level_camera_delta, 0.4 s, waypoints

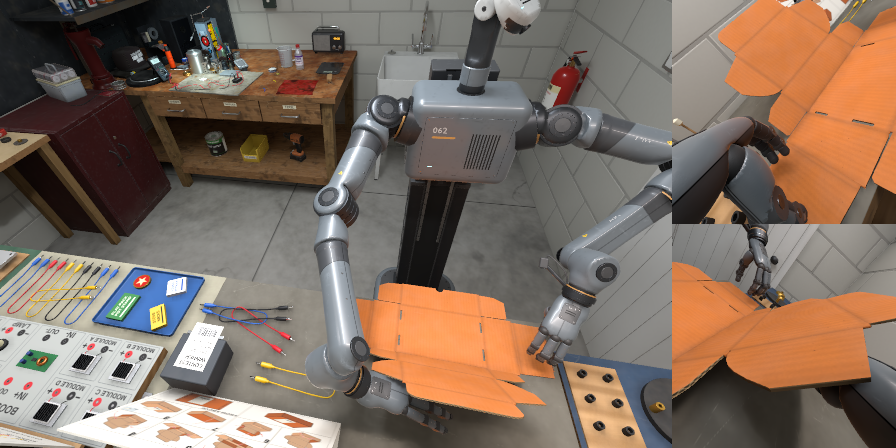R 103 790 229, 23 97 -6, 94 -24 -26, 28, tips 57 103 74, 33 142 96, 6 153 101, -22 144 97. L 472 788 366, -3 100 -4, 60 5 80, 61, tips 16 -8 123, 27 -85 125, 6 -86 124, -16 -86 121. Base. Camera 831, -3 70 71, 100 4 0

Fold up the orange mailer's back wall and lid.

R501500501t501500500i500500500m500500500r500500500 L502519500502500499501t500501500i500500500m500500500r500500500 B500500500
